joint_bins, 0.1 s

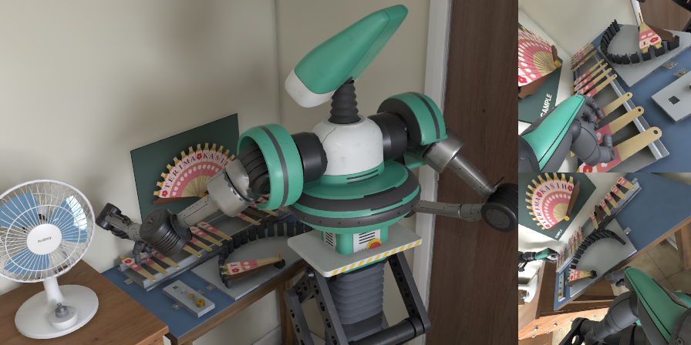R joints -55 24 5 134 80 -49 25, 180 -84 108, -17 96 -23, 85 2 -53, 96, tips 15 -12 123, 21 106 124, 4 106 125, -13 107 122, -28 104 102. L joints 32 49 -26 56 93 -78 -91, 468 408 37, -2 0 -100, -30 95 0, 18, tips 17 -24 107, 17 -70 108, 6 -43 74, -10 -40 66, -21 -39 59. Torso joints 337. Base. Camera -1054 721 1015, 82 -38 -42, -44 -90 -6

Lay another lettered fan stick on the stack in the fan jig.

128 128 128 128 128 128 128 255 128 128 128 128 128 128 128 128 128 128 128 128 128 128 128 127 128 128 127 128 129 127 47 128 128 128 128 128 128 128 128 128 128 128 128 128 128 128 128 128 128 128
